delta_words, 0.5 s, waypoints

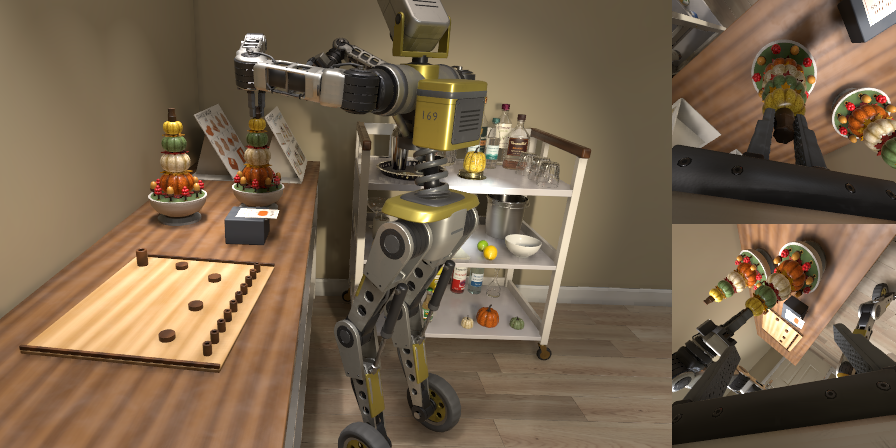R -76 125 1758, -45 65 -62, 65 71 27, 110. L -248 196 1573, 0 100 0, -73 0 -68, 23. Base. Camera 520, 1 34 94, 100 -4 0

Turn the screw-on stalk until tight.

R right 0 L left 1 cw 16 open 10 B500500500
